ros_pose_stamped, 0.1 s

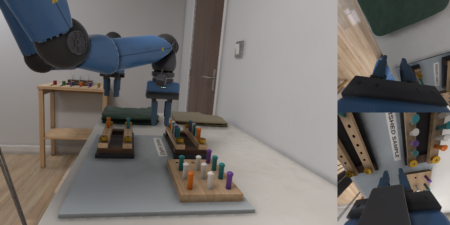R 528 33 903, 0 1 -100, 96 -28 0, 29. L 464 431 938, 0 0 -100, 68 -73 0, 38. Base. Camera 232 -641 1067, 43 89 -18, 90 -42 7
right_pose: {position: {x: 0.5284, y: 0.0326, z: 0.9025}, orientation: {x: -0.800, y: -0.600, z: -0.001, w: 0.002}}
right_gripper: {position: 0.0285}
left_pose: {position: {x: 0.4637, y: 0.4313, z: 0.9385}, orientation: {x: -0.930, y: -0.368, z: 0.001, w: 0.001}}
left_gripper: {position: 0.0379}
base: {forward: 0.0000, left: 0.0000, turn_left: 0.000}

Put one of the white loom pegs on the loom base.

right_pose: {position: {x: 0.5444, y: -0.0247, z: 0.9028}, orientation: {x: -0.800, y: -0.600, z: 0.000, w: 0.000}}
left_pose: {position: {x: 0.4636, y: 0.4312, z: 0.9387}, orientation: {x: -0.930, y: -0.368, z: 0.001, w: 0.001}}
